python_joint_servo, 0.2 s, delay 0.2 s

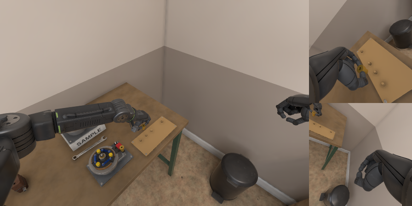R joints 123 101 -110 116 91 -67 -3, 421 -428 291, 0 0 -100, 95 31 0, 0, tips 15 32 90, 16 47 92, 5 37 62, -8 34 55, -18 33 50. L joints 75 30 -99 86 65 -37 19, 567 37 82, 1 1 -100, -68 73 0, 7, tips 14 -25 90, 15 -51 92, 5 -38 53, -9 -35 47, -18 -35 43. Torso joints 766. Base. Camera 136 -4 641, 73 -2 -68, -3 -100 0
right.servo_j([2.143, 1.763, -1.918, 2.016, 1.597, -1.161, -0.052])
right.gripper.move(0.000)
right.move_thumb(0.015, 0.032, 0.090)
right.move_index(0.016, 0.047, 0.092)
right.move_middle(0.005, 0.037, 0.062)
right.move_ring(-0.008, 0.034, 0.055)
right.move_little(-0.018, 0.033, 0.050)
left.servo_j([1.313, 0.526, -1.727, 1.509, 1.128, -0.652, 0.340])
left.gripper.move(0.007)
left.move_thumb(0.014, -0.025, 0.090)
left.move_index(0.015, -0.051, 0.092)
left.move_middle(0.005, -0.038, 0.053)
left.move_ring(-0.009, -0.035, 0.047)
left.move_little(-0.018, -0.035, 0.043)
torso.move(0.766)
base.move(0.000, 0.000, 0.000)

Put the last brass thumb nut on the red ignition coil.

right.servo_j([2.141, 1.763, -1.920, 2.015, 1.596, -1.160, -0.053])
right.move_thumb(0.014, 0.032, 0.091)
left.servo_j([1.322, 0.839, -1.662, 1.649, 1.740, -0.741, -0.617])
left.gripper.move(0.000)
left.move_thumb(0.014, -0.028, 0.089)
left.move_index(0.016, -0.046, 0.089)
left.move_ring(-0.009, -0.036, 0.047)
